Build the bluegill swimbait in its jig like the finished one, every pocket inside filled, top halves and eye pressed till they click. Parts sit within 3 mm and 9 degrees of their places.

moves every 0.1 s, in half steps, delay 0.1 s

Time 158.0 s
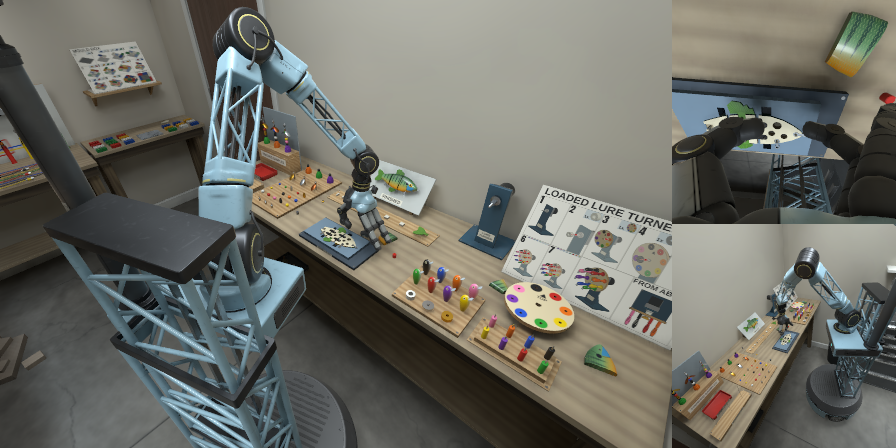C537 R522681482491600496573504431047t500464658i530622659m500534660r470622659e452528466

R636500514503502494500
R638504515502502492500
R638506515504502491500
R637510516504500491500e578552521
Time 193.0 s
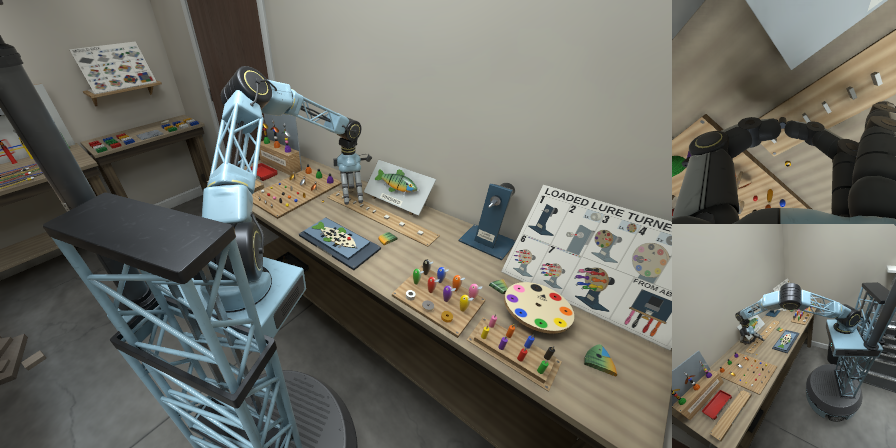C537 R510683557500600501516502401004t500484658i530616664m500511660r470616664e434556490

R493484371497490499500
R493486371498490501500
R493488371498488501500
R493490371498488501500e501436447
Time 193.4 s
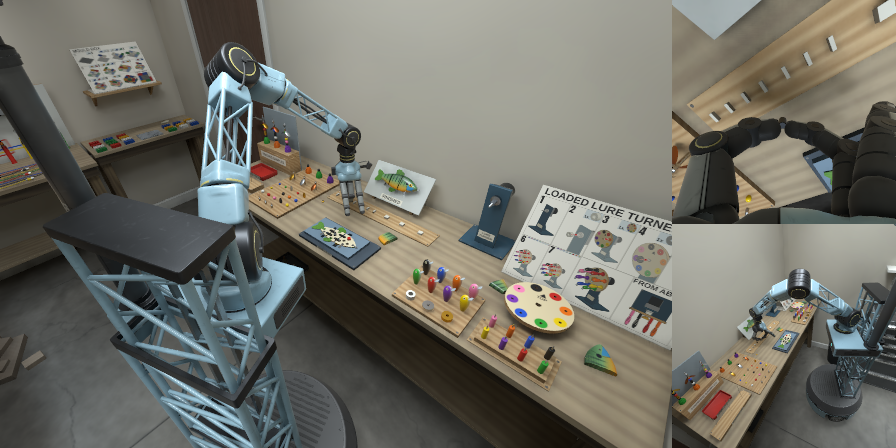C537 R509680532499600502523502403004t500484658i530616664m500511660r470616664e433540478

R492490370498490501500
R492492370498490501500
R495496370498490501500
R494500373498490501500
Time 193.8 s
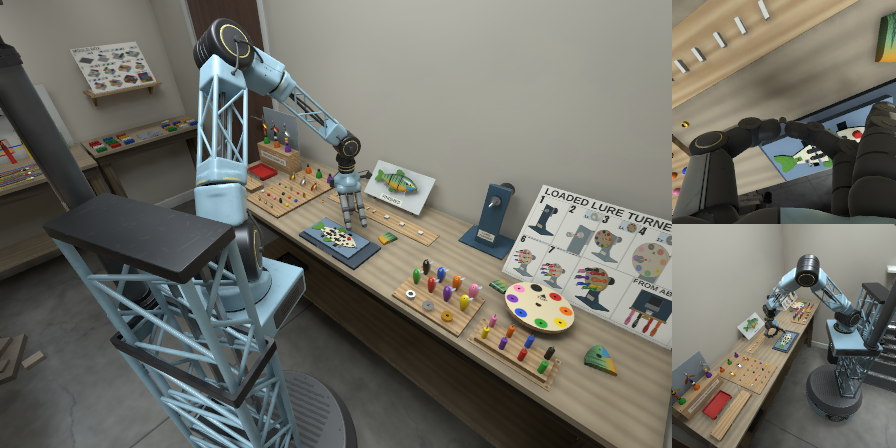C537 R507679505499600502530502405004t500484658i530616664m500511660r470616664e436527466

R493504380498492501500
R494506394498494501500
R496514418
R497520445497498499500
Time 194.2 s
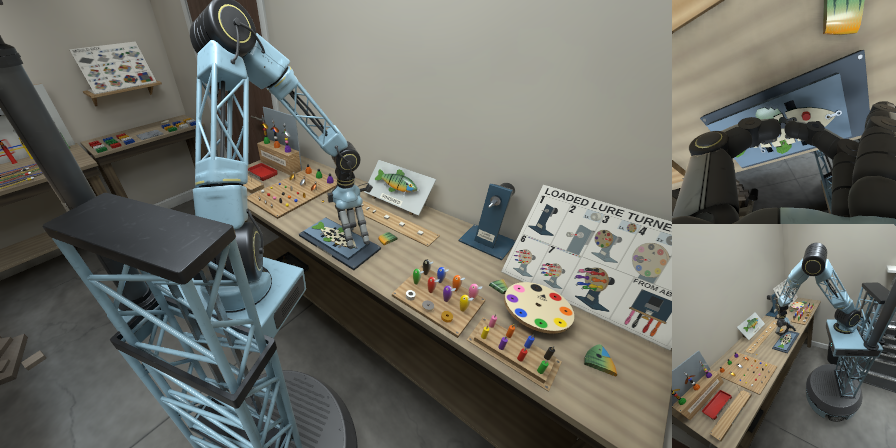C537 R506680482498600502535503407004t500484658i530616664m500511660r470616664e441519456

R498518471
hold
hold
hold
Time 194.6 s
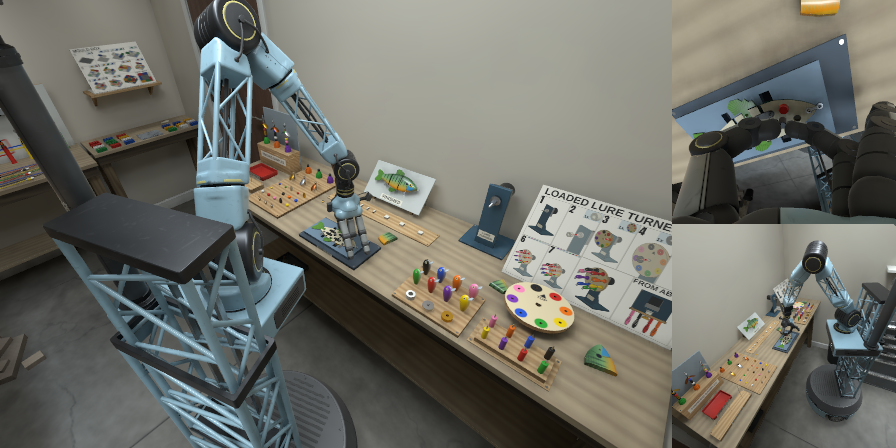C537 R506683477499600501536502407004t500484658i530616664m500511660r470616664e443519457

R497506499
R494512497e499506510
Ri500504497r500501500e500506509
R497504499i500504496m500499500r500501499
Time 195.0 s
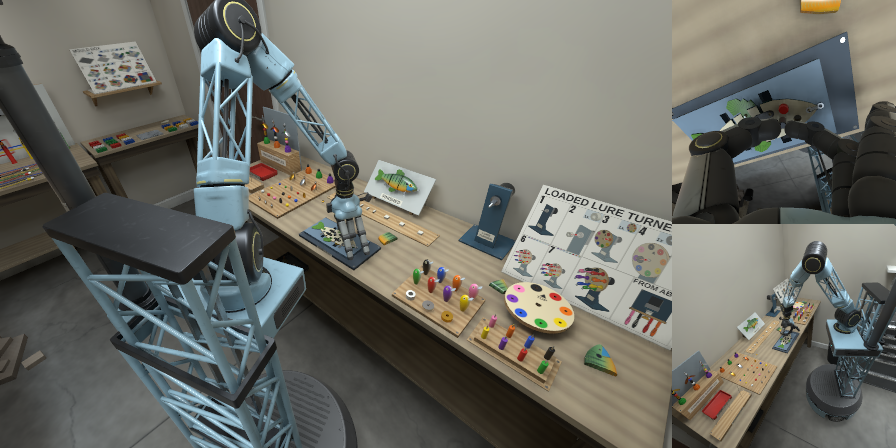C537 R505684477499600501536501407004t500484658i530616664m500511660r470616664e443520458

R499504498r500501499
R496506497i500504497r500503497
R496506497
R497506499t500501500
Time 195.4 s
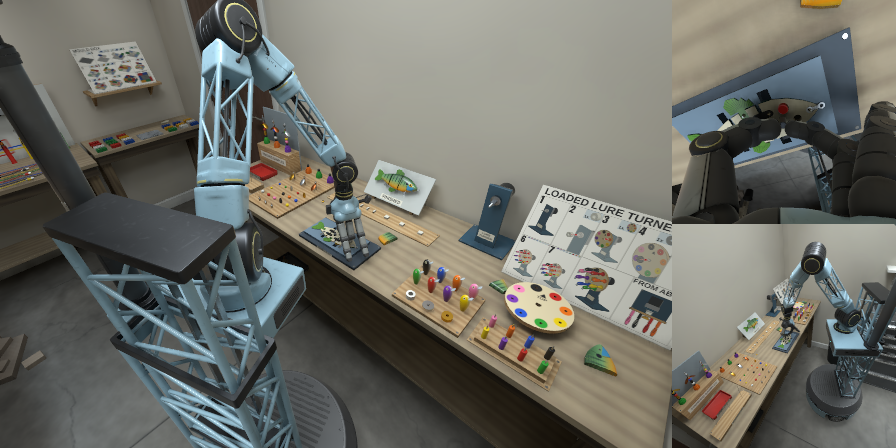C537 R504685476499600501536501407004t500484658i530617664m500511660r470615666e443520458

R497510499
R500514500m500498499r500506495
R500510500i500502498
hold
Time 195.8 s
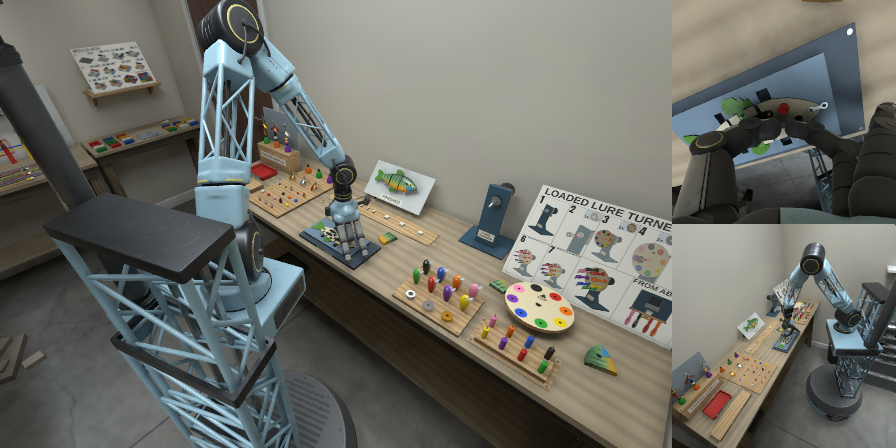C537 R504687476499600501536501407003t500484658i530619662m500511660r470617663e444522460

hold
R500500500m500499499r500502498
Rt500501500i500502498m500499500r500501500
Rt500499500i500501499m500501500r500500501
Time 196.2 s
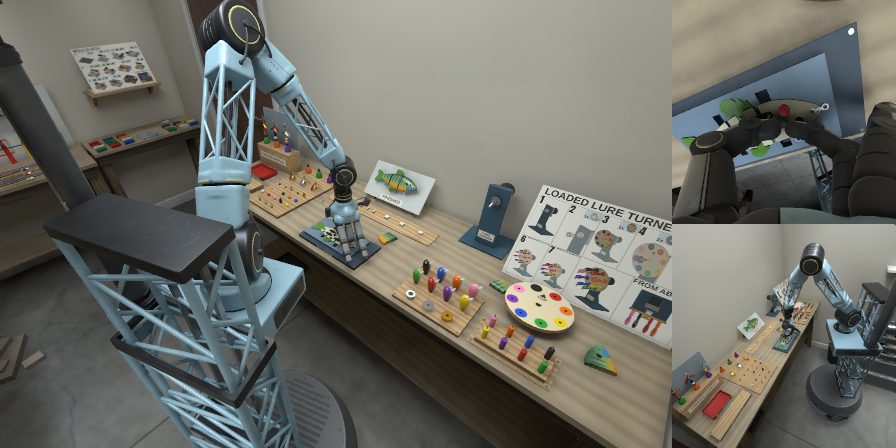C537 R504688476499600501536501407003t500484658i530618663m500511660r470619662e444522460

hold
Rt500498500m500502500
Rt500496500i500506495m500505500r500503497
Rt500494500i500505496m500508500r500506495
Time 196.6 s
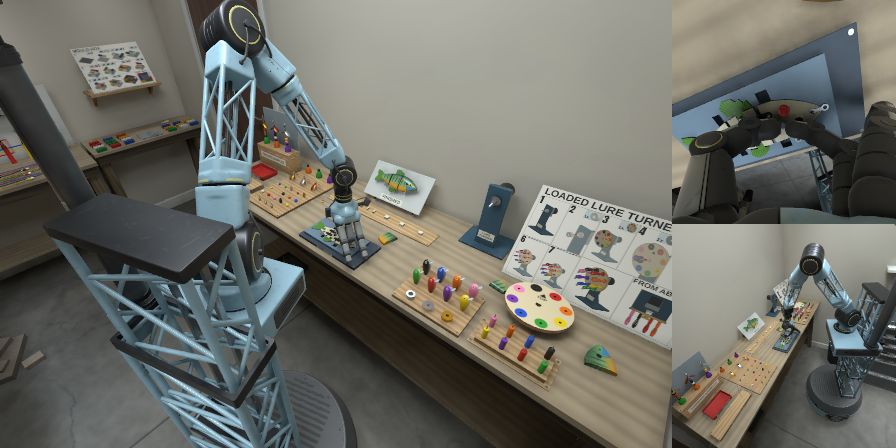C537 R504688476499600501536501407006t500483658i530615665m500512660r470617664e444522460

Rt500496500i500508493r500505496
Ri500505496r500505496
Ri500505496m500501500r500504496
R500498500i500504496
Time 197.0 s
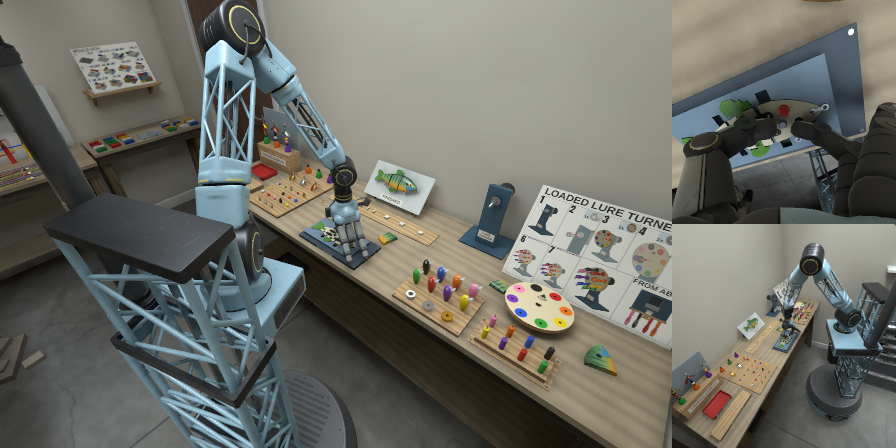C537 R504688476499600501536501407017t500479658i530621660m500520660r470622660e444522460

R500484500r500503497
R500468500i500503497r500505496
R500456500499500498500i500505496r500503497
R500456500r500503497
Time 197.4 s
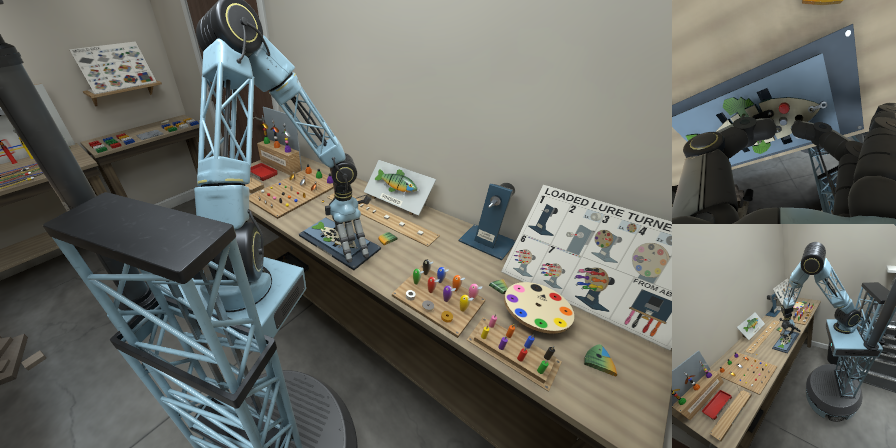C537 R504683476499600501536501407018t500478658i530621660m500520660r470623658e441519456

R500470500i500503497
R500488500497500499500
hold
R500502500
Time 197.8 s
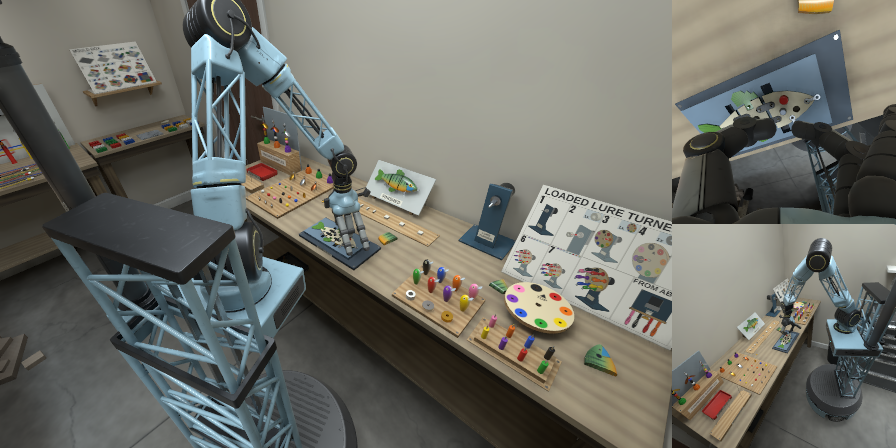C537 R504678476500600500536500407018t500478658i530625657m500520660r470625657e438517454

hold
hold
hold
R500494500
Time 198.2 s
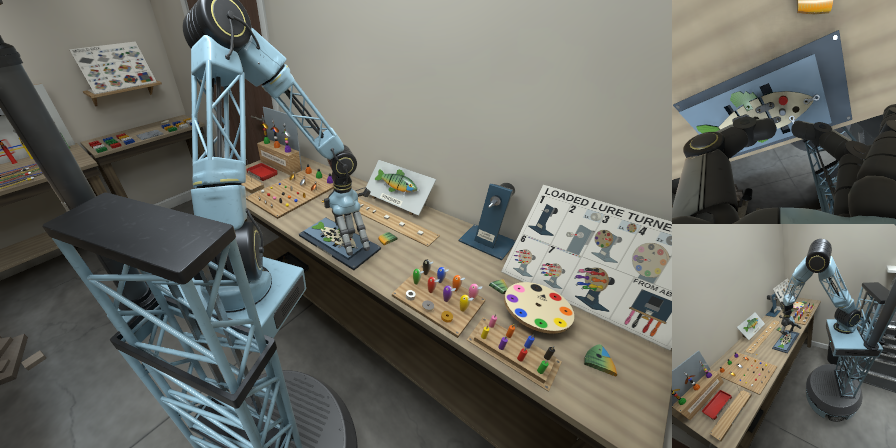C537 R504679476500600500536500407018t500478658i530625657m500520660r470625657e438517454

R500484500e497486499
R500474500e498474501
R500464500e499462503
R500456500e499456498
